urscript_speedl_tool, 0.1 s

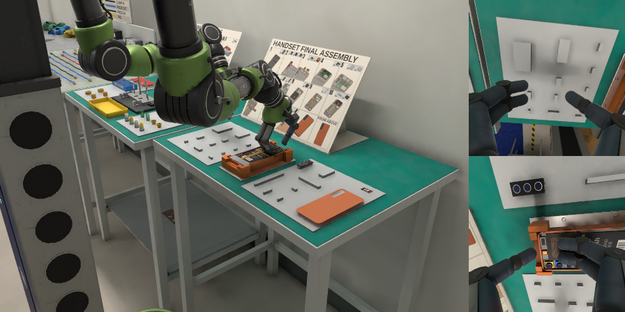R 119 493 1093, 7 100 5, -80 8 -60, 28, tips 0 -23 128, 12 23 130, -12 22 130. L -45 449 1250, 0 100 0, 60 0 -80, 52, tips 0 35 133, 12 -34 134, -12 -34 134. Base. Camera 527, -1 43 90, 100 2 0

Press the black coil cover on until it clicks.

speedl(in_tool([0.002, 0.004, 0.004, 0.00, 0.00, 0.00]), a=5) # right
rq_move(195) # right
set_thumb([0.000, -0.016, 0.019]) # right
set_index([0.000, 0.008, 0.011]) # right
set_middle([0.000, 0.019, 0.009]) # right
speedl(in_tool([0.000, 0.000, 0.000, 0.00, 0.00, 0.00]), a=5) # left
rq_move(148) # left
set_thumb([0.000, 0.000, 0.000]) # left
set_index([0.000, 0.000, 0.000]) # left
set_middle([0.000, 0.000, 0.000]) # left
set_base([0.000, 0.000, 0.00])
